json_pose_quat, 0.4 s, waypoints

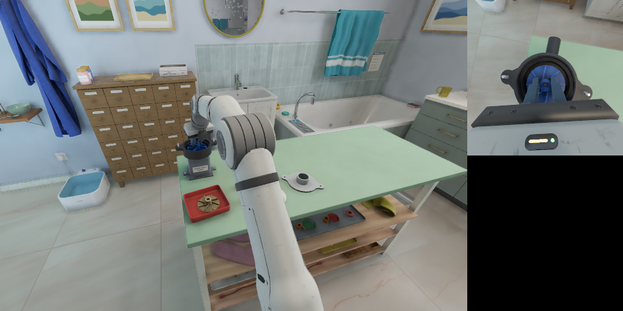R 791 131 979, 42 17 -89, 35 -94 -1, 23. Camera 10 131 1419, 81 -17 -55, -21 -98 0
{"arm": {"position": [0.791, 0.131, 0.979], "rotation": [0.047, -0.957, -0.173, -0.226], "gripper": 0.023}}

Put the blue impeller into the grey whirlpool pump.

{"arm": {"position": [0.791, 0.131, 0.961], "rotation": [0.047, -0.958, -0.174, -0.224], "gripper": 0.000}}
